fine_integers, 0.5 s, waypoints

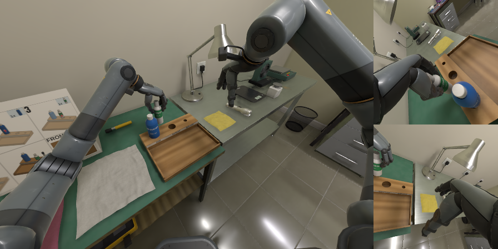R 526 -169 276, 0 0 -100, 100 0 0, 96, tips 17 -13 122, 29 106 123, 6 107 125, -18 107 121. L 619 104 153, 0 0 -100, -46 89 0, 29, tips 16 -22 123, 25 -68 125, 6 -68 125, -14 -61 121. Camera 133 -5 498, 73 -4 -68, -6 -100 0
52554,-16884,27566,-22209,-22215,14,9600,1684,-1268,12194,2906,10595,12350,560,10698,12462,-1797,10677,12109,61930,10400,15262,-7349,30509,39,2926,1643,-2227,12329,2540,-6767,12468,560,-6837,12488,-1386,-6144,12112

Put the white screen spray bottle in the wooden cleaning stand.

52545,-16843,27585,-22314,-22103,5,9600,1683,-1267,12195,2905,10594,12350,560,10698,12462,-1797,10677,12109,60977,4667,13607,-5650,30903,-19,1402,1895,-4624,11629,2442,-5443,12081,560,-5989,12203,-1413,-6135,12115
